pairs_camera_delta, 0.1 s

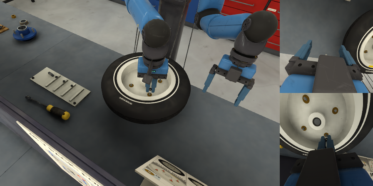R 39 -20 662, -3 63 77, 100 7 -2, 9. L 267 5 595, -16 78 61, -85 -42 32, 94. Base. Camera 638, 3 -63 -77

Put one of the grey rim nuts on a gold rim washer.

R: position x=+0 y=+4 z=+6 grip=-9 | L: position x=+0 y=+0 z=+0 grip=+1 | base forward=+0 left=+0 turn_left=+0.0
